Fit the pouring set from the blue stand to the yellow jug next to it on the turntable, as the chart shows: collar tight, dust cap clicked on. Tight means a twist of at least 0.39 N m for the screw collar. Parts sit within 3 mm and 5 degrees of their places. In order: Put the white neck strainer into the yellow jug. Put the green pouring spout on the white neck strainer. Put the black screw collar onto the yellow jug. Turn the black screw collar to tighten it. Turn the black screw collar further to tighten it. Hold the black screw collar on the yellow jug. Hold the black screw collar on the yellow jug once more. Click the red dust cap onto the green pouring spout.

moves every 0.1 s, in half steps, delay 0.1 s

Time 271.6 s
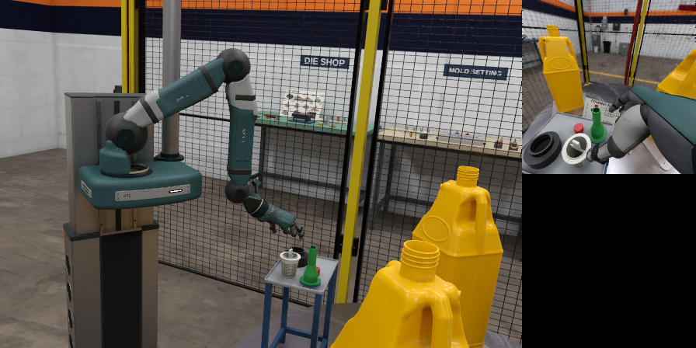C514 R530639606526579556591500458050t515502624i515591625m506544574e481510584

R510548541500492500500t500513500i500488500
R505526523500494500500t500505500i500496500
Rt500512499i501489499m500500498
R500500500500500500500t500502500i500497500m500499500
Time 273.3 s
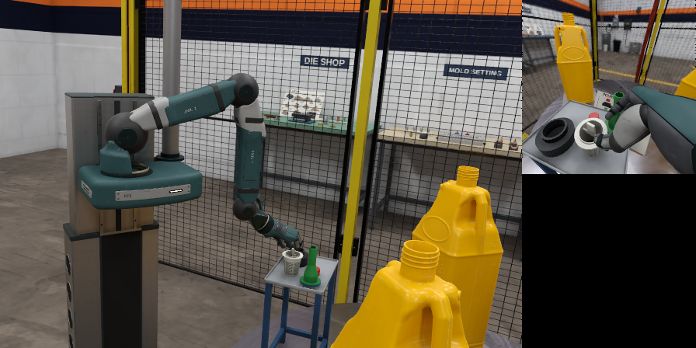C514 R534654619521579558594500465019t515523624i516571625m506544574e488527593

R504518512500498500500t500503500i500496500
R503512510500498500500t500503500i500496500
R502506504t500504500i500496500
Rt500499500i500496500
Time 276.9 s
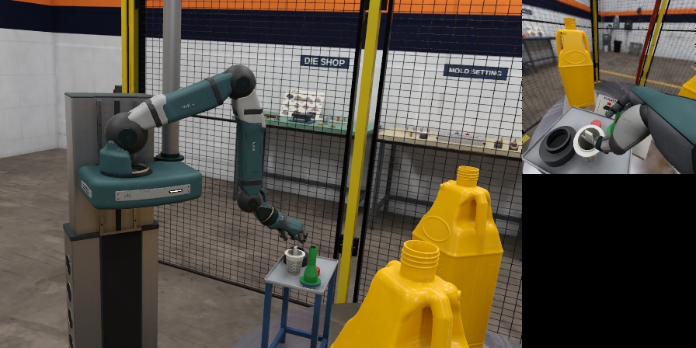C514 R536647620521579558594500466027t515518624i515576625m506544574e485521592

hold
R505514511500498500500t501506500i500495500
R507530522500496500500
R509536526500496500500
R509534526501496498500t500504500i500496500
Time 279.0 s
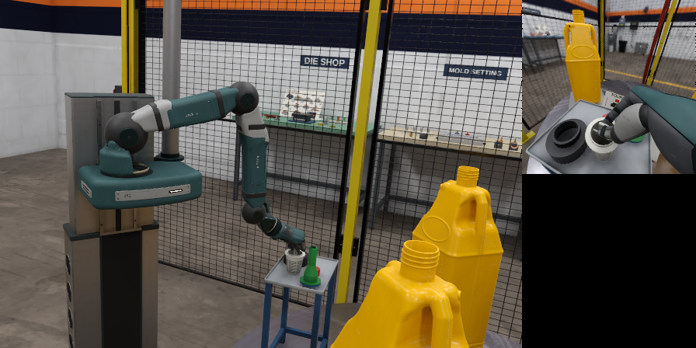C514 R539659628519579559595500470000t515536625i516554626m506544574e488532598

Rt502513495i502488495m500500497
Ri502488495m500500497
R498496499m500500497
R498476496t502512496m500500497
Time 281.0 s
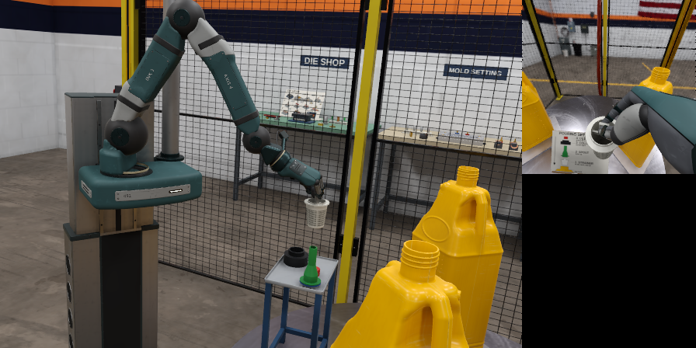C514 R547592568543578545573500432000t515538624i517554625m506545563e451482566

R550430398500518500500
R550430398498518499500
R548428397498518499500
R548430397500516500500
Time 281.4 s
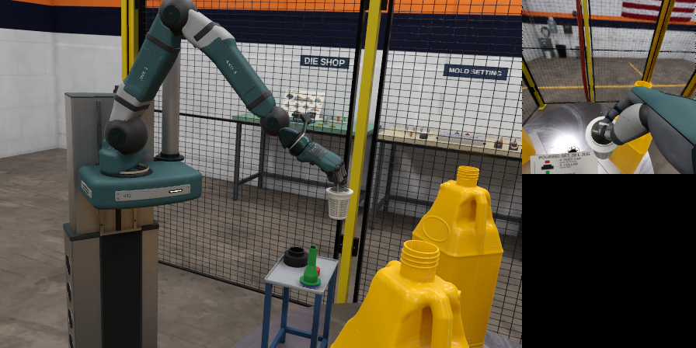C514 R558577547548579539563500423000t515538624i517553625m506545563e447480561

R547430396500516500500
R547432396498516499500
R545434395498516499500
R545440392498514499500
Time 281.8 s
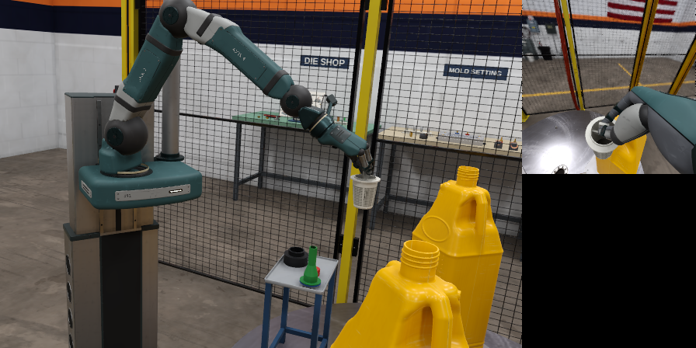C514 R569563526552579533554500416000t515538624i517553625m506545563e449481556

R546446390498514499500
R548458387500514500500
R549470383501514498500t504512496
R549494383500514497500
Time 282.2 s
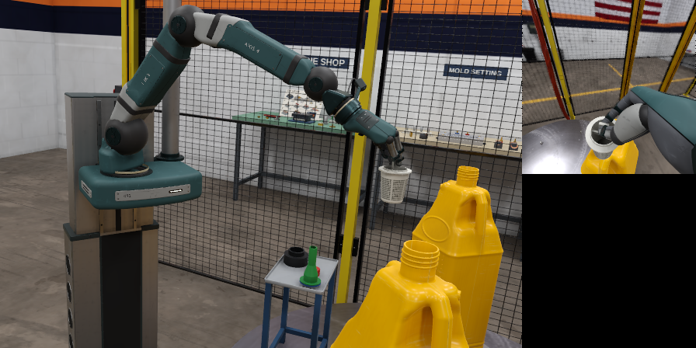C514 R579552503555579528545500411000t515538624i517553625m506545563e456487549

R547518389500512497500
R538542409498510499500
R527556434498506499500
R515554462
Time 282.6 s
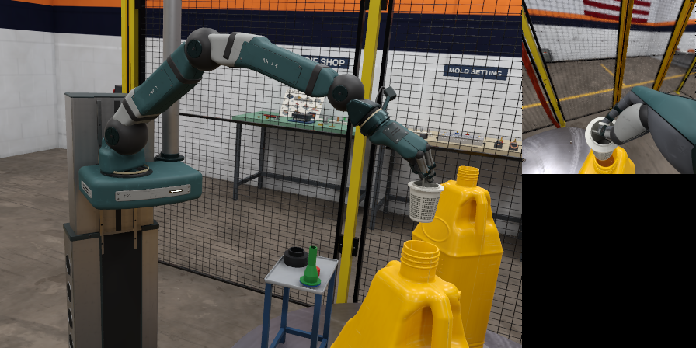C514 R589557482557579524538500407000t516538624i517553625m506545563e468500538

R506546482500502497500
R500528493
hold
hold
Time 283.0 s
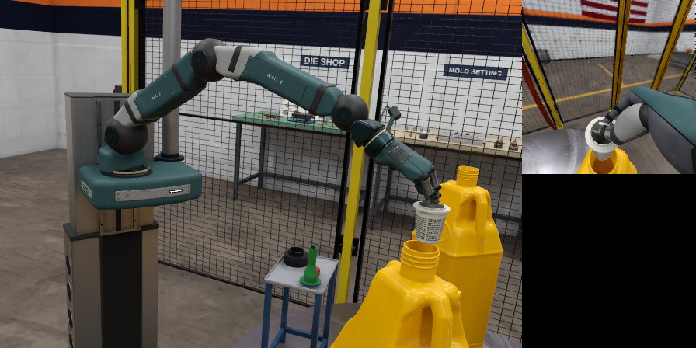C514 R590565478558578522537500407000t516538624i517553625m506545563e472505535

hold
R500500500500500500500
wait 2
R495516507499498504500
R494534513498496506500
R496550509499496504500
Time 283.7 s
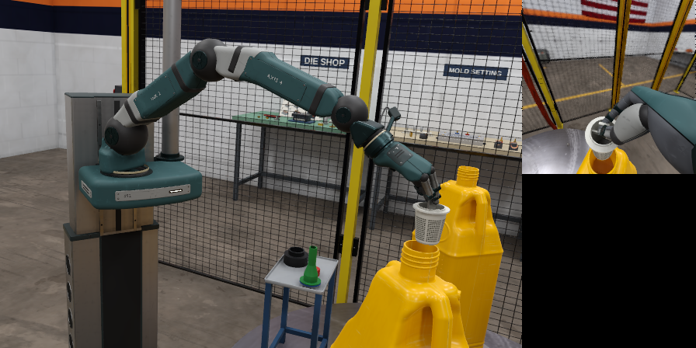C514 R590566479557579523537500407000t516538624i517553625m506545563e472506534

R498558503
R500558500
R500552500
R499542502
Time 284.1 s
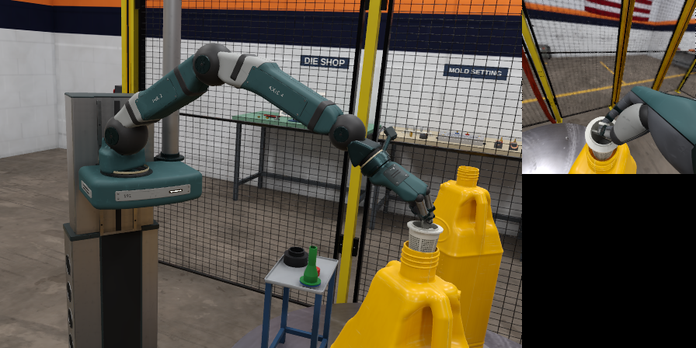C514 R589578480555580523539500408000t516538624i517553625m506545563e474508534

R498534499
R498526499
R498518499
R500508500
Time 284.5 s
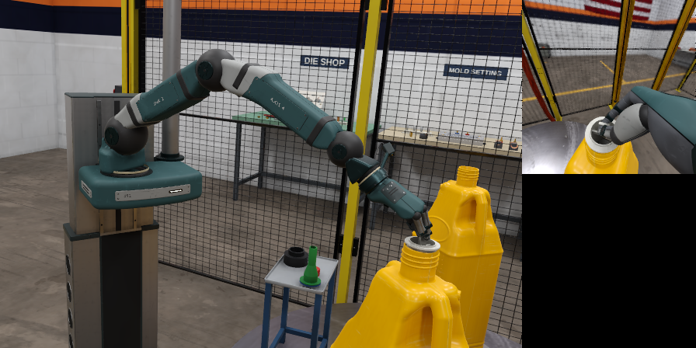C514 R589586480555580523539500408000t516538624i517553625m506545563e475511533

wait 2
Rt502506498i500494498
R500498500t499500500i500500501
R498496499t500498500i500502500
R496492499t500496500i500504499
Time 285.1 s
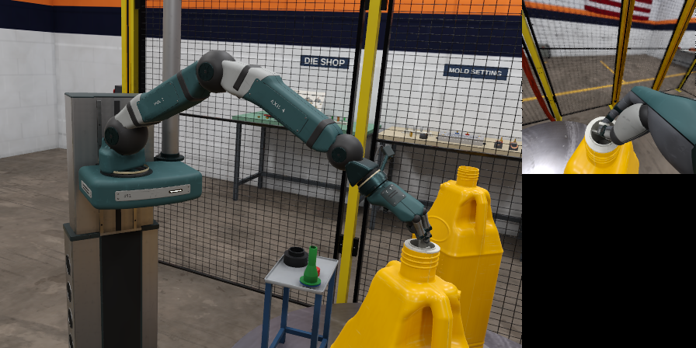C514 R589586480555580523539500408000t516537624i517554626m506545562e476512533

R488480496500502500500t501489500i499514500m500500502
R478464497t500476500i499521499m500497504
R460450511t500476500i499525500m500500505
R445446530m500500506
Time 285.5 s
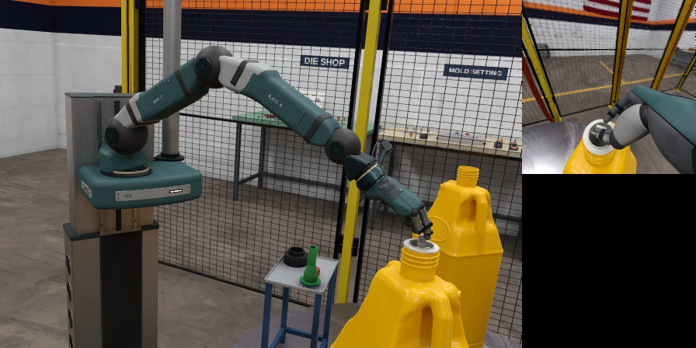C514 R587582480555580523538500407014t516526624i516567626m506544564e473508533

R436456555501498498500i499510500m500500506
R434472576501496498500m500500506
R439494589502492501500m500500504
R446510594502490501500
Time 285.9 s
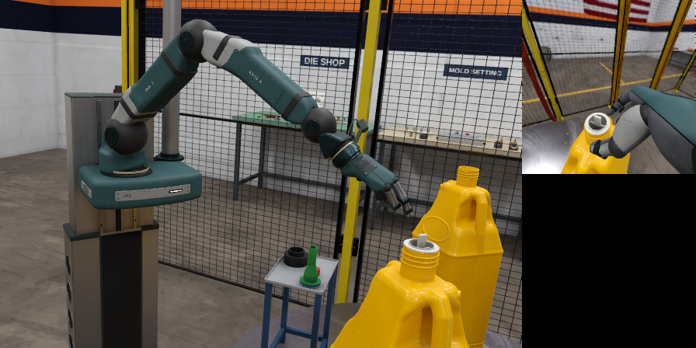C514 R574573490556580523539500408039t515509624i515584625m506543572e462493541

R455526598501490498500m500500501
R461538600501488498500
R469548598502486501500
R473552596502486501500
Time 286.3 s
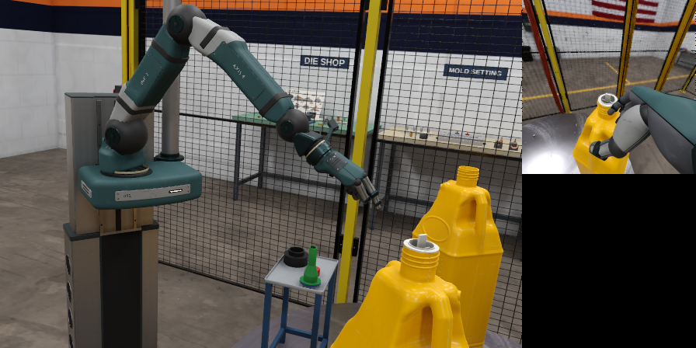C514 R564577507555579527544499410040t516509624i515584625m506544574e455486549

R476556596502486501500
R477556594501486498500
R480558594501486498500
R480560594502484501500
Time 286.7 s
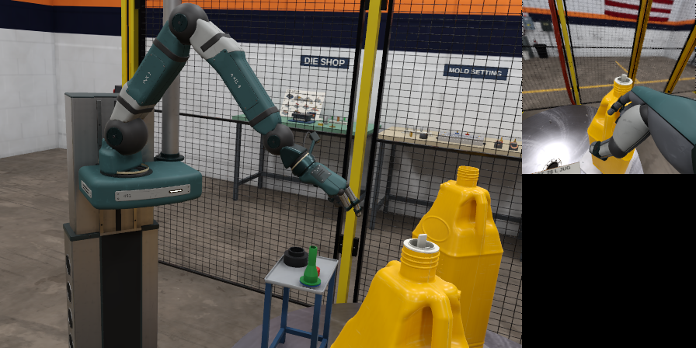C514 R558589529552579533554500416040t516509624i515584625m506544574e456485553

R480562594502484501500
R480560594501484498500
R478560593501484498500
R478560593501482498500
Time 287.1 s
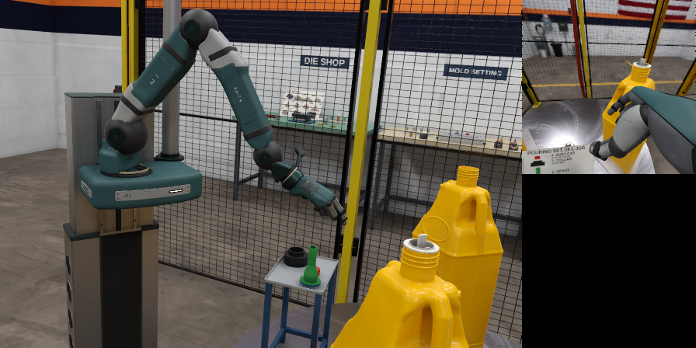C514 R553602549548578539563500423040t516509624i515584625m506544574e462489558

R480562594501482498500
R481562592503482500500
R483562593503482500500
R486564593503482500500
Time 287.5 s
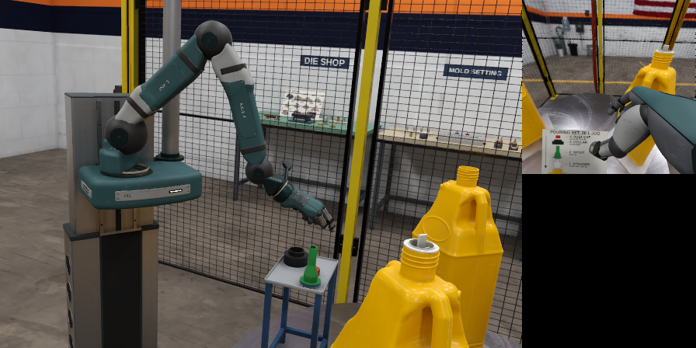C514 R548616568543578546573500431040t516509624i515584625m506544574e470495564

R488566590503482500500
R492568587501482498500
R499570585501482498500
R503568578501484498500
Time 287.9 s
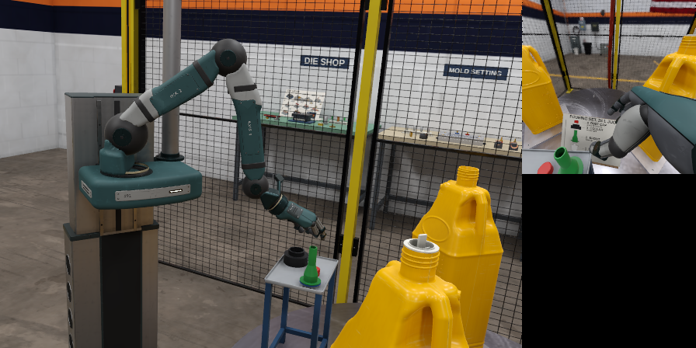C514 R546630587537577552581500442040t516509624i515584625m506544574e480506572

R508558562502488501500
R509546543502492501500
R507524522
R503508507
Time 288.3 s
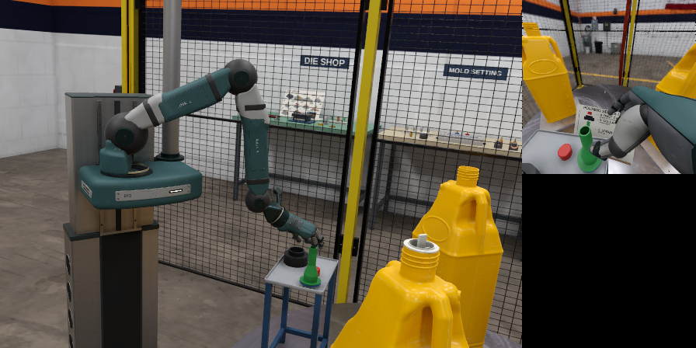C514 R547642600532577555586500449040t516509624i515584625m506544574e487518580

hold
hold
hold
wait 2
R505514511498498499500t500505500i500494500
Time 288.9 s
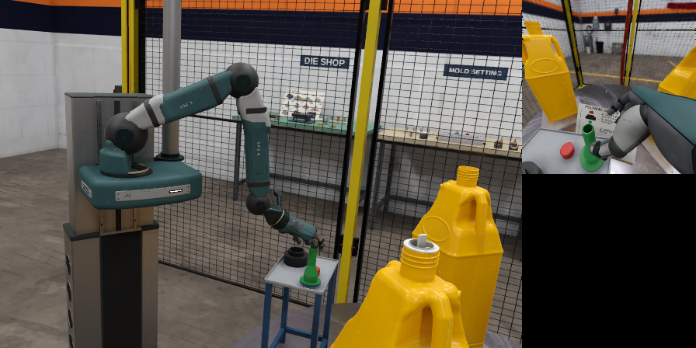C514 R547643601532577556586500449040t516509624i515584625m506544574e487519581

R511530523500496497500
R513536526500496500500t499505500
R513532524500496500500t499504500i500495500
R511526520500496500500t500503500i500495500
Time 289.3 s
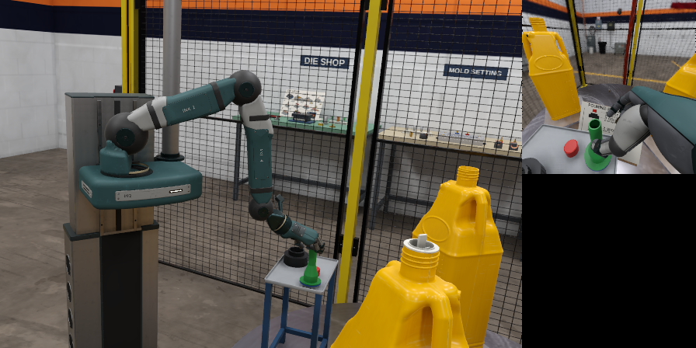C514 R550649605531577557588500452033t515514624i515579625m506544574e489524583

R510522517t500504500i500495500
R508518513500498500500t500504500i500495500
R506512509t500504500i500496500
R502508504t500504500i500496500
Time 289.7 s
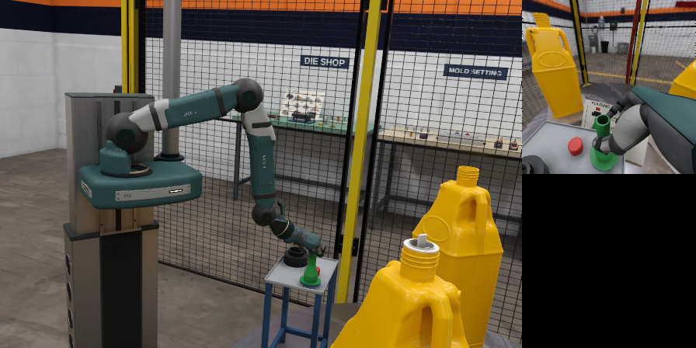C514 R552654609530577557589500454025t515518624i515573625m506544574e491529585

Rt500504500i500496500
Ri500496500
Rt500504500i500496500
Ri500496500
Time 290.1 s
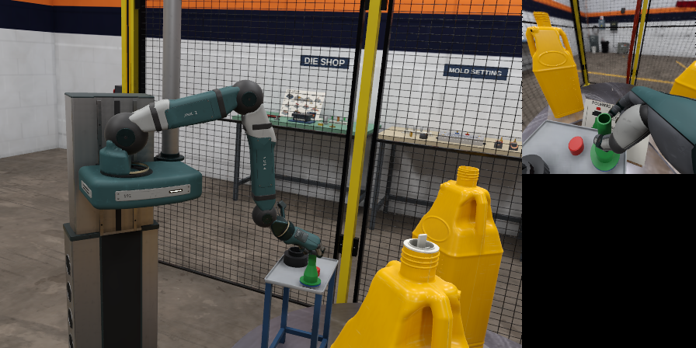C514 R552655609530576557589500454019t515522624i515568625m506544574e491530586

Rt500504500i500496500
Rt500503500i500496500
Rt500504500i500495500
Rt500504500i499500500
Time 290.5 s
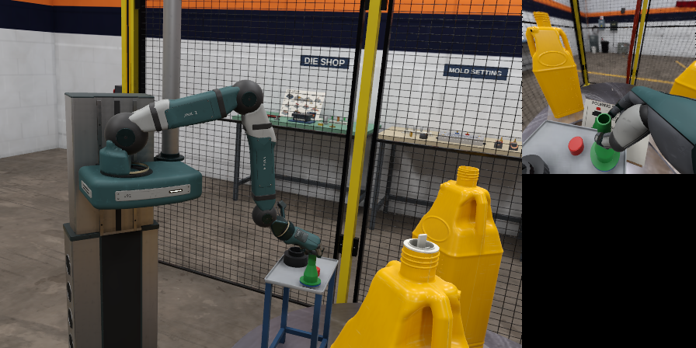C514 R552655609530576557589500454014t515525624i515564626m506544574e491530586

Ri500496499
Rt500508498i501491497m500500497
Rt501511497i503486496
R498496499i502487496m500500497
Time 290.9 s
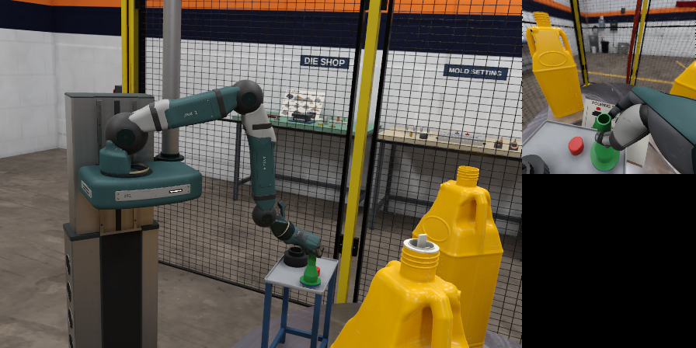C514 R552655609530576557589500454012t515527624i515563625m506544573e491530586

R498474499t501513497i502487496m500500497
R502448494m500500497
R504422481500504500500m500500497
R508402464500506500500m500500497
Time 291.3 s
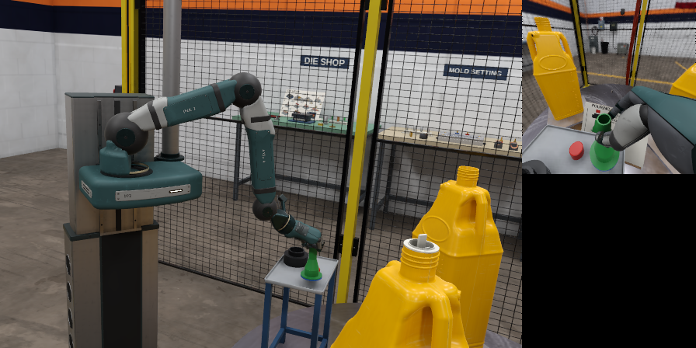C514 R552647608530576557588500453011t515527624i515562625m507544569e490525585

R514392446500510500500
R519392432500514500500m500500497
R521396422500516500500
R524400414500518500500m500500497
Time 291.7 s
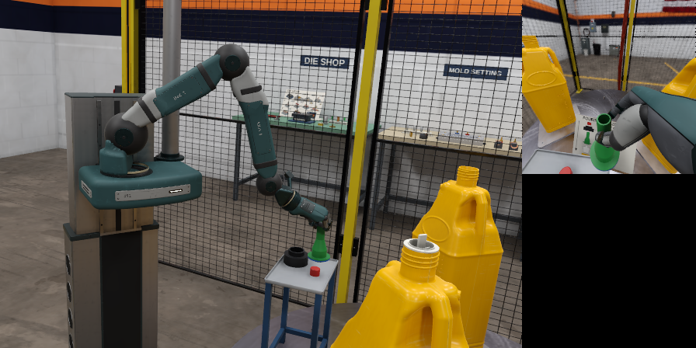C514 R555627598534576555585500447011t515527624i515562625m507544566e480507577

R523402409500518500500
R524404407500518500500
R525406405500518500500
R527406406500518500500
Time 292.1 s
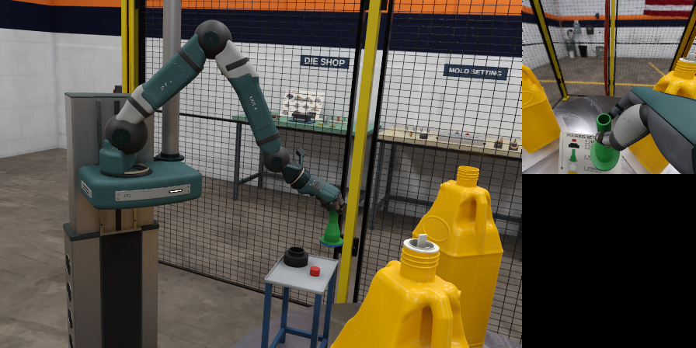C514 R561604577542576549576500435011t515527624i515562625m507544563e468493568

R525406405500516500500
R524406404499516502500
R525406402500516500500
R528408402498516499500
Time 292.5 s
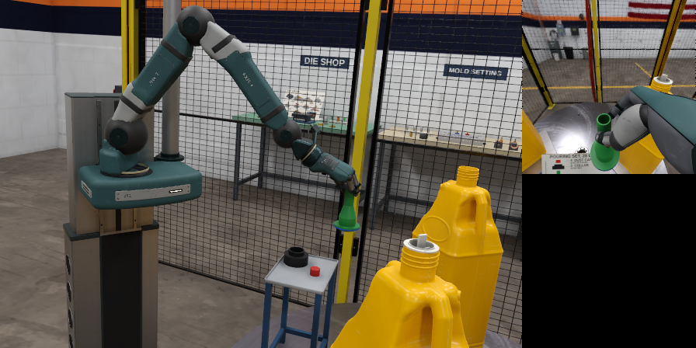C514 R567584557548576543567500426011t515527624i515562625m507544563e458486562

R528410402498516499500
R526410401500516500500
R526412398500516500500
R527416396500516500500
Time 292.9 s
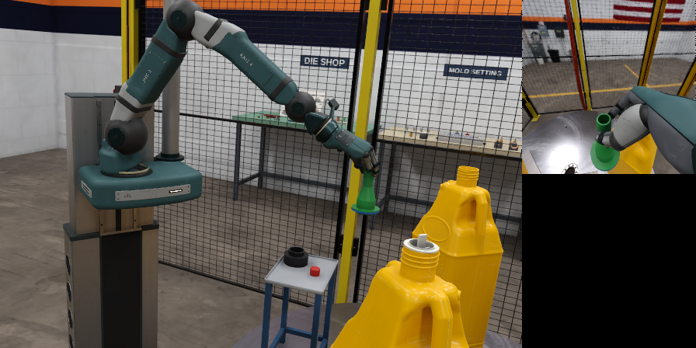C514 R573565537553576537558500419011t515527624i515562625m507544563e452483558

R529420393500516500500
R529424390498516499500
R529432386498516499500
R530446382498516499500
